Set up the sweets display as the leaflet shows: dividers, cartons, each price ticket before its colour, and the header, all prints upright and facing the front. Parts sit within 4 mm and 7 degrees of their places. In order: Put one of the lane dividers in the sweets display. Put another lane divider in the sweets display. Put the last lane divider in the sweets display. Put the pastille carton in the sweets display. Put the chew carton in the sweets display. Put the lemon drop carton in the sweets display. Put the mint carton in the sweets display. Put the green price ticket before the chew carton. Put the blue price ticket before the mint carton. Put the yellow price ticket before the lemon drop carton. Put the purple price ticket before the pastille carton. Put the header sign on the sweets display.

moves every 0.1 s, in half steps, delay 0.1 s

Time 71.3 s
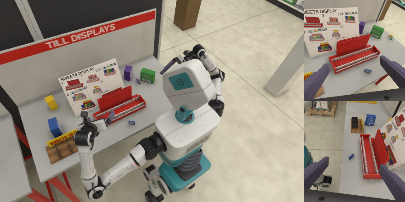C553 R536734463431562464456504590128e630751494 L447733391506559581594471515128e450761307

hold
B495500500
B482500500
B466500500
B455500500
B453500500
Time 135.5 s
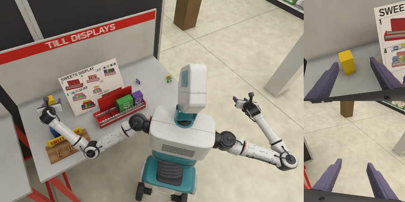C553 R671774465512557581599500485063e688746340 L350776446463552577590499544079e432778365

L435538566504468505500e488506539
L445536559502476504500e487502540
L464532541500486503500
L482526524
L494514511
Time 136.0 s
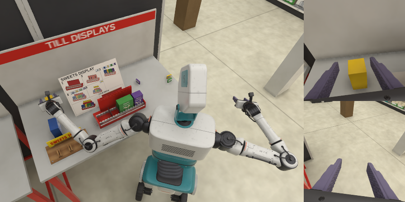C553 R671774465512557581599500485063e688746340 L337785459448550569580500560079e429779373

hold
hold
hold
L496516509
L494530518
L490538523
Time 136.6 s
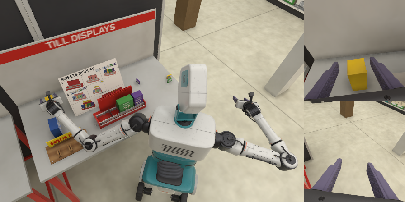C553 R671774465512557581599500485063e688746340 L337787461448550569580500560079e430780374

L486540522
L488530516e500508520
L493518510
L498510506
hold
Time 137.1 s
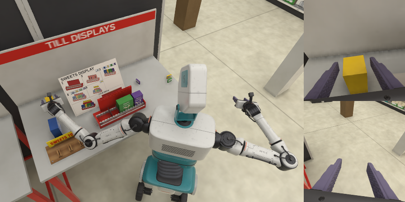C553 R671775465512557581599500485063e688747340 L334795466448550569580500560079e429781378

hold
L500500500500500500460
L498500499500500500460
L498500499500500500460
hold
L500500500500500500481
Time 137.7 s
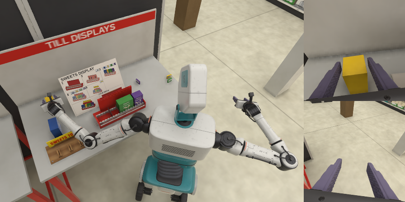C553 R671774465512557581599500485063e688747340 L334796466448550569580500560051e429781378

hold
hold
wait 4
L500488500
L503474500
L510454497500504500500
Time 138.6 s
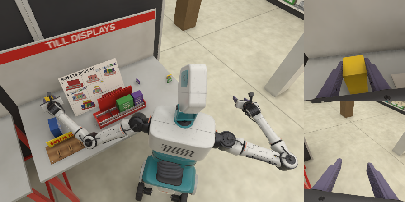C553 R671774465512557581599500485063e688747340 L334794466448550570580500560050e429780378

L519438492500510500500
L539424485500520500500e495484486
L557418478500532500500e497486488
L563416473500538500500e494478488
L566414472500538500500e490470493
